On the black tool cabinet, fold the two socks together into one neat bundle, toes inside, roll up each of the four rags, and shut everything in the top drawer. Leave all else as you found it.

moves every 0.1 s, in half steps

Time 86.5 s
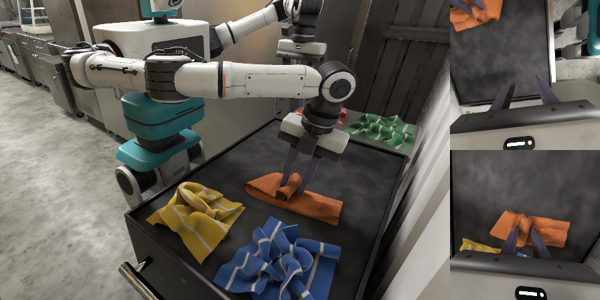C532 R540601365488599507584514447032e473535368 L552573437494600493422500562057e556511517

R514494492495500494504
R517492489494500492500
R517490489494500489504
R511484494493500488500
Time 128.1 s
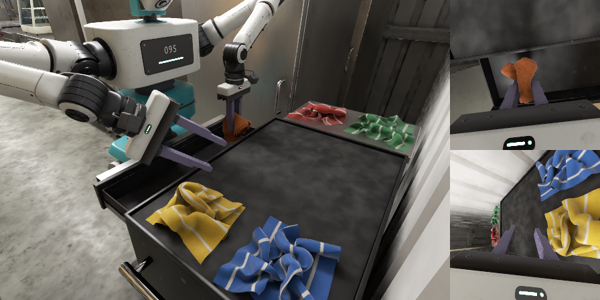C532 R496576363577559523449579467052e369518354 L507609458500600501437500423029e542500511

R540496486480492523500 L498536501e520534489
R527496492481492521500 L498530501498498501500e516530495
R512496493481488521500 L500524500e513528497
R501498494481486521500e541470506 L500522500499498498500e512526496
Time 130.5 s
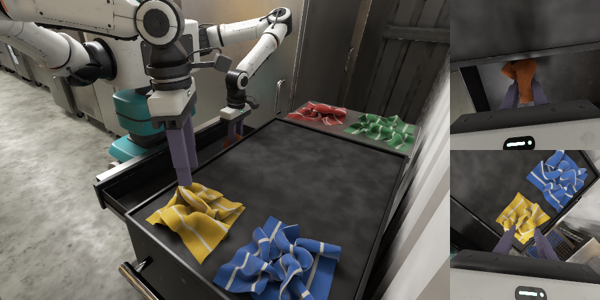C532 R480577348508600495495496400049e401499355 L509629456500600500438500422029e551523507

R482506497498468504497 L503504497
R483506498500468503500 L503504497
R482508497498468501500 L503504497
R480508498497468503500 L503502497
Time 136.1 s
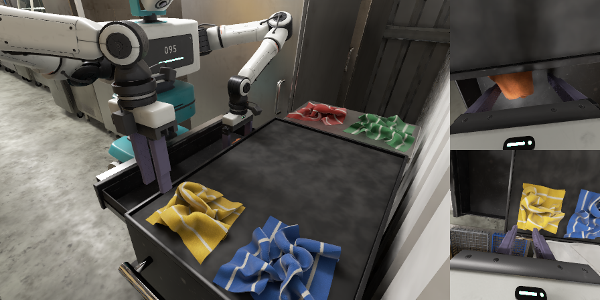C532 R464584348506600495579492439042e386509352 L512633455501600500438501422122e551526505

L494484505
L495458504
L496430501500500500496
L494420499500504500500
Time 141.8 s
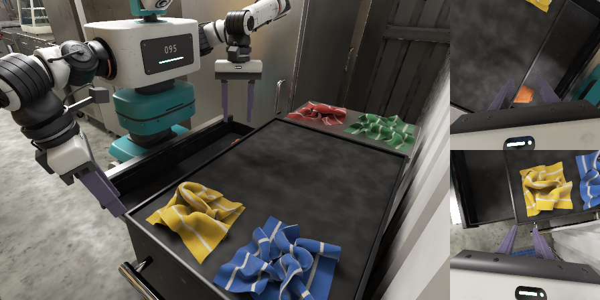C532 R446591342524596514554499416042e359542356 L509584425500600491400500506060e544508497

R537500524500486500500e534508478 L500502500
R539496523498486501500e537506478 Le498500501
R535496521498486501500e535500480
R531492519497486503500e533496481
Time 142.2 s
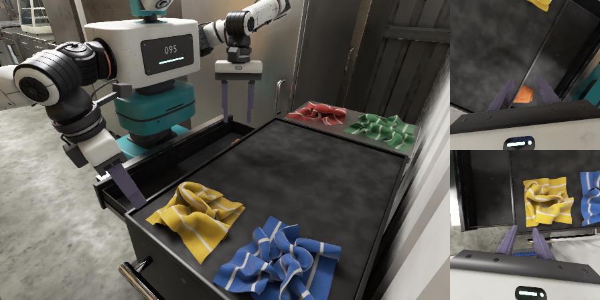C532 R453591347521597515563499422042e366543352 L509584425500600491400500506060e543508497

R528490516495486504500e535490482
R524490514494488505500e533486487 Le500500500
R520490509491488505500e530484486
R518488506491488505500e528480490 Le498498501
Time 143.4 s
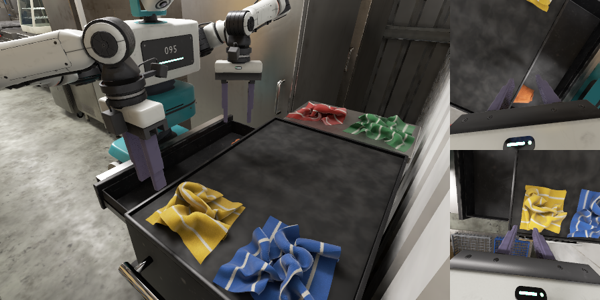C532 R461583350508600499577494437042e382530346 L509584425500600491400500506060e543508497

R500492497494498502500e506486501
R500494497495498504500e507490499
R500494497e506490501
R500496497498500501500
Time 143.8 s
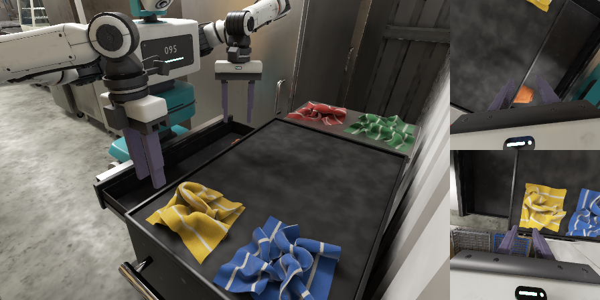C532 R462581349506600496578493438042e384528346 L509585425500600491400500506060e543508497

hold
hold
R500502500 L499500498500500500497
R497512500 L498500491500506500500
R494524499500500500495 L497500480497514500500
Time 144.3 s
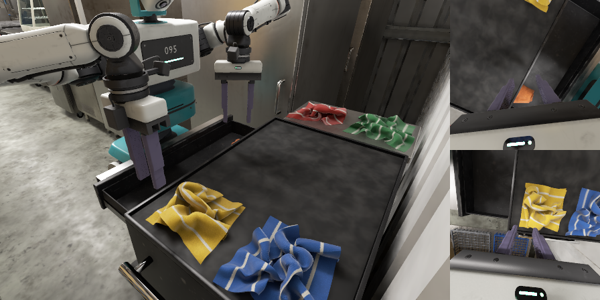C532 R462582349506600496578493438042e384528346 L508584425500600491400500507060e543508496

R494536499 L493500469496520498494
R493542498501500502492 L492500465495524497488
R493544498 L491500463495526497500
R494544499 L492500465495528497495
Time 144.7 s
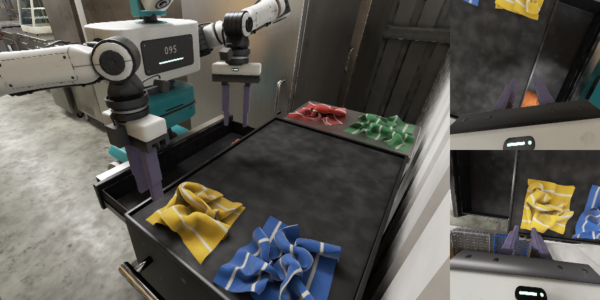C532 R460591349505600497578494438034e382531346 L507584417500599488403503525045e542510491

R497544500 L492500465495526497500
R499542498 L492500468494526499496
R500540500 L493500469496526501500
R500538500500500500497 L495500471496526501500
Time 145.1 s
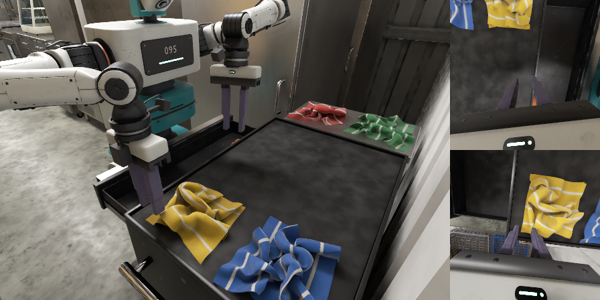C532 R460601348505600496578494438034e381534346 L505584410498599485410505544036e542512487

R498532501500500500497 L496500475496522501500
R500524500500500500497 L496500483496516501500
R500514500500500500497
L499500498498502501500
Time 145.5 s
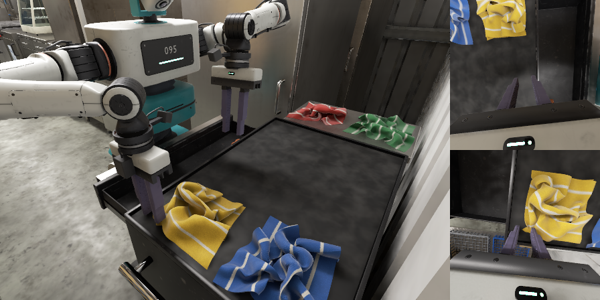C532 R459606348504600497578494438031e382535346 L505584406495598483416506555036e541514485

L500500500
hold
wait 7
R500500500500500500495
R502500499
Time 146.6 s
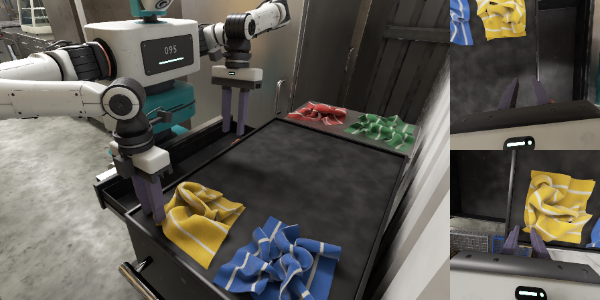C532 R459606348505600496578494438031e381535346 L505584406495598482417505555036e542514485

R503500497500500500490
R505500496
R506500495500500500484
R505500496
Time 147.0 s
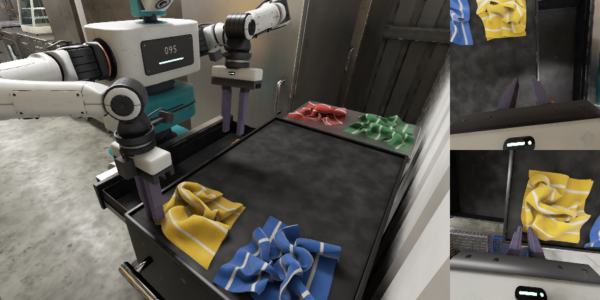C532 R461606348505600496578494438015e382535346 L505584406495598482417505555036e542514485

R505500496500500500495
R505502496
R505502496500500500497
R505500496
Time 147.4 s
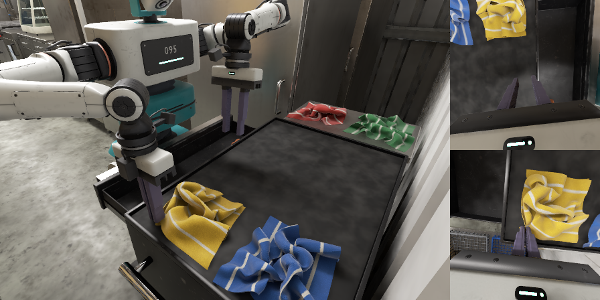C532 R462606347505600497578494438004e383535346 L505584406495598482417505555036e542514485

R505500496500500500495
R505502496
hold
hold
hold
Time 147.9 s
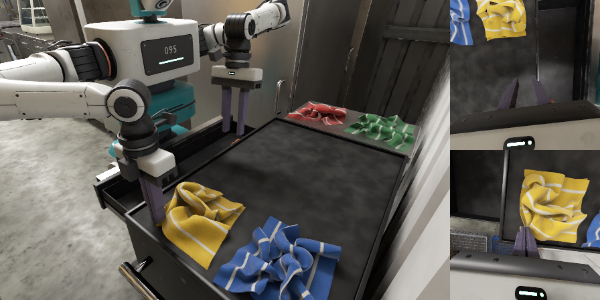C532 R462606346505600496578494438002e384535345 L505584406495598482417505555036e542514485

R499490498
R497476497
R496464495501500502500
R493456495
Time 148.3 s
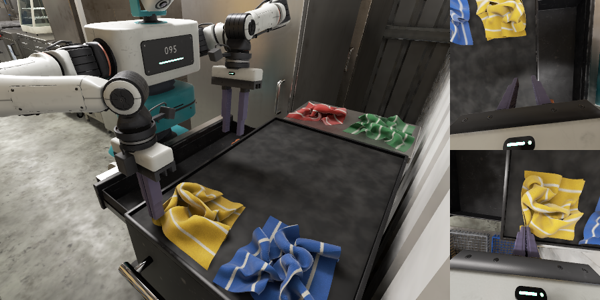C532 R462601346504600497578495438002e384534346 L505584406495598482417505555036e542514485

R492452493
R490454490
R490456488502500499500
R489456486503500497500
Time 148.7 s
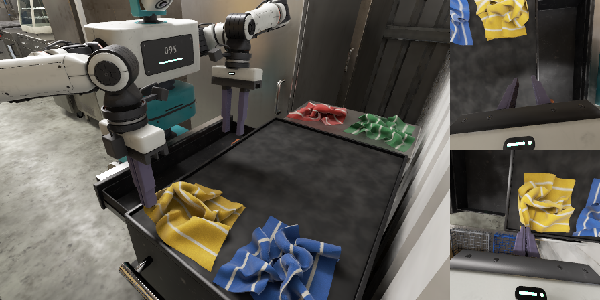C532 R460591344505600497578495438002e382532346 L505584406495598482417505555036e542514485

R486456486
R485458484504500499500
R485458484504498499500
R485458484503498497500
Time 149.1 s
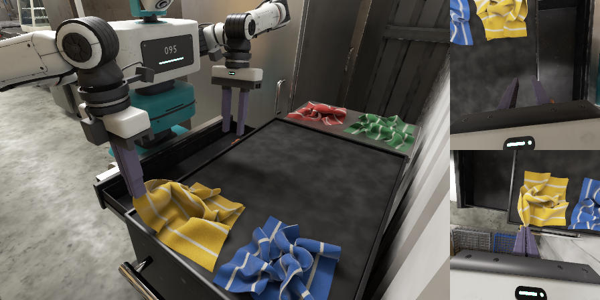C532 R457581340506600500578495438002e379531347 L505584406495598482417505555036e542514485

R487466487503500497500
R490476490
R493488495502500499500
R499496498
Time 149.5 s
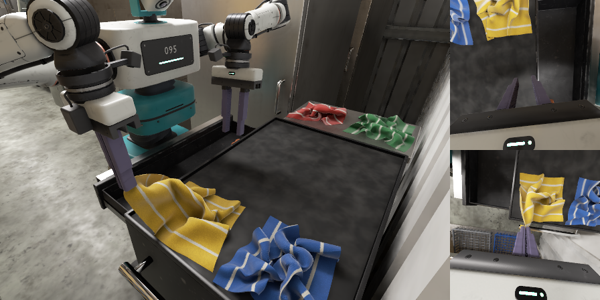C532 R454576338508600502578495438002e378530348 L505584406495598482417505555036e542514485

R500500500500500500500
hold
hold
hold
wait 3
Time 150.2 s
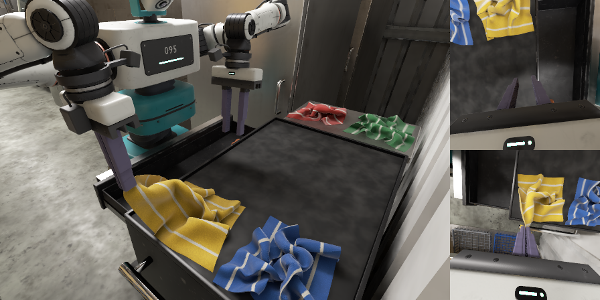C532 R454576338508600502578495438002e378530348 L505584406495598482417505555036e542514485

L488500489500500500497
L477500475501500502500
L466502461
L460504453501502502500
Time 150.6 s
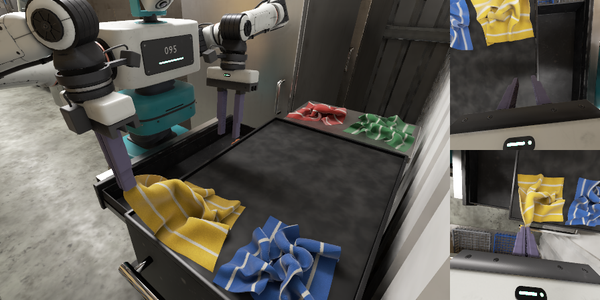C532 R454576338508600502578495438002e378530348 L500584401494598483417504555036e539515479

L457504453501502502500
L458506454500500503500
L459508456500500503500
L462508456500502503497
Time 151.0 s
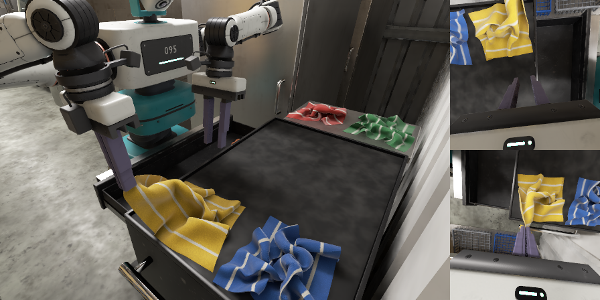C532 R454576338508600502578495438002e378530348 L491586391492599485417502556033e531516467

L462510456500502503500e462506456
L462512459
R500500500 L461516457501500502500
L461522457
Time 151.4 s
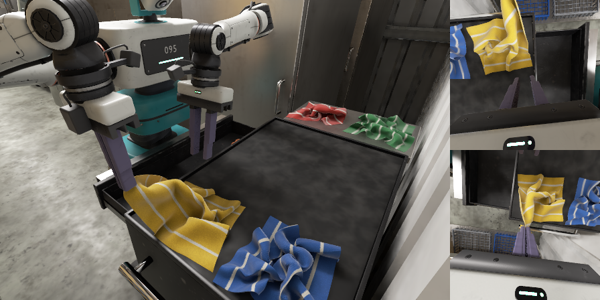C532 R454576338508600502578495438002e378530348 L482589381490599486417500556030e522519458

L463530460
L467540465497500500500
L478546476
L490550490
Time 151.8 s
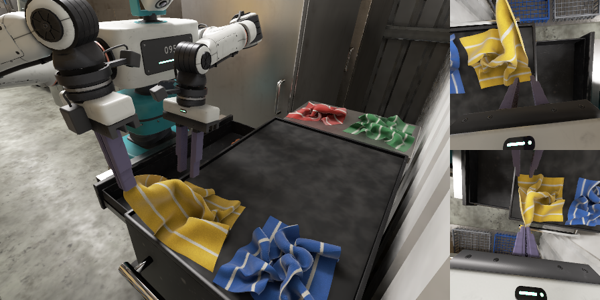C532 R454576338508600502578495438002e378530348 L476597374490599486418500557030e515524451

L495546497
L497538500
L498520501
hold
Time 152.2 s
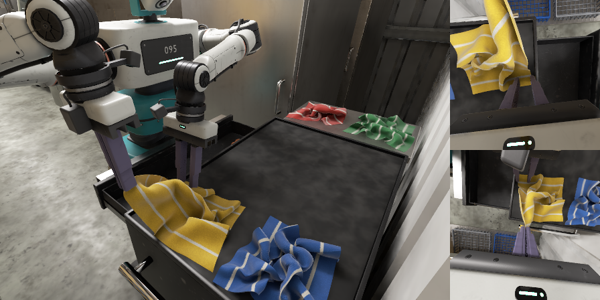C532 R454576338508600502578495438002e378530348 L475605373490599486418500557030e514528450

L502500499
hold
hold
hold
L500502500
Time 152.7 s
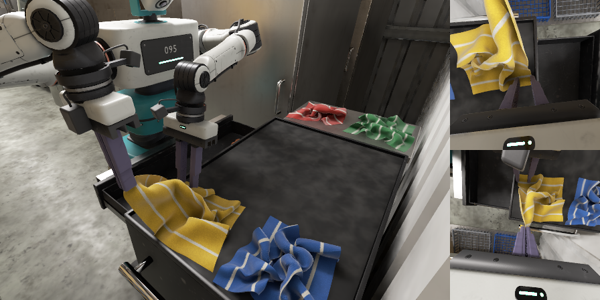C532 R454576338508600502578495438002e378530348 L475605373490598486417500556030e515528450

hold
hold
L500502500500500500494
L502502499
L503500497500500500489
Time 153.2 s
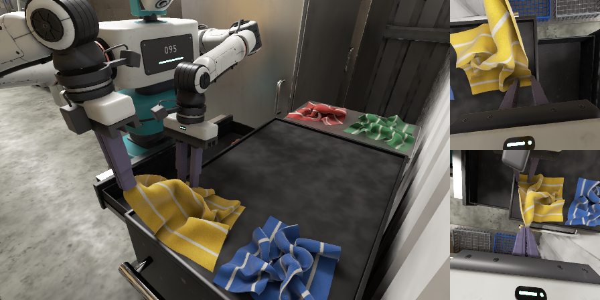C532 R454576338508600502578495438002e378530348 L475606373490598486417500556030e515529450

L505500496
L505500496500500500484
L505500496
L505502496500500500496
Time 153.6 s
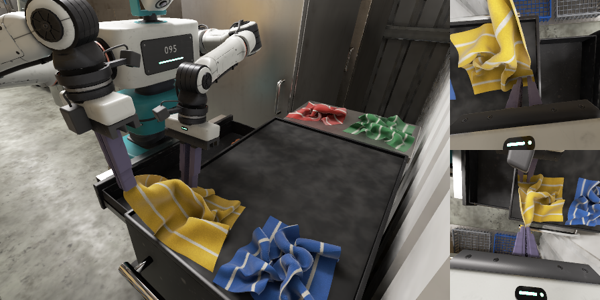C532 R454576338508600502578495438002e378530348 L476606372490598486417500556014e514529449

L503502497
L503502497
L505504496
L505504496500500500491
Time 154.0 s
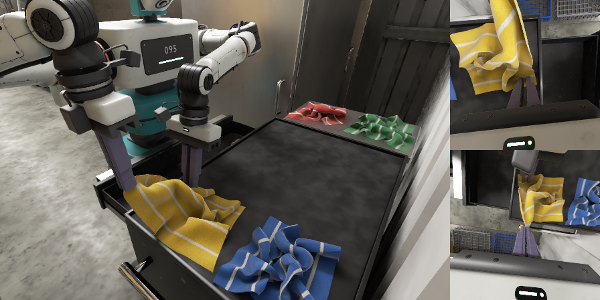C532 R454576338508600502578495438002e378530348 L477606372490598486417500556009e514530449

L503502497
L502502499
hold
L500504500
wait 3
L500504500500500500510
L502504499500500500509
